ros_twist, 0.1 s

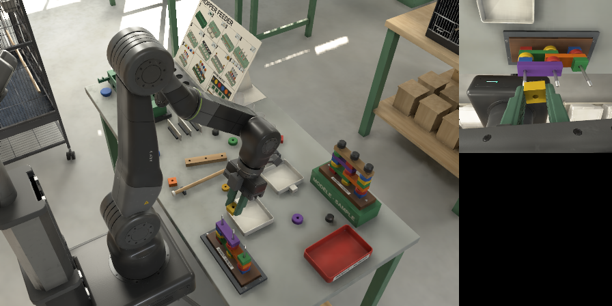R 318 -68 174, -34 -3 -94, 12 -99 -1, 26. Base. Camera -89 -707 1143, 37 60 -71, 86 -51 1

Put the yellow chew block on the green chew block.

twist: {linear: {x: 0.006, y: -0.217, z: -0.034}, angular: {x: -0.02, y: -0.02, z: -0.24}}
gripper: {position: 0.000}
cmd_vel: {linear: {x: 0.000, y: 0.000}, angular: {z: 0.00}}
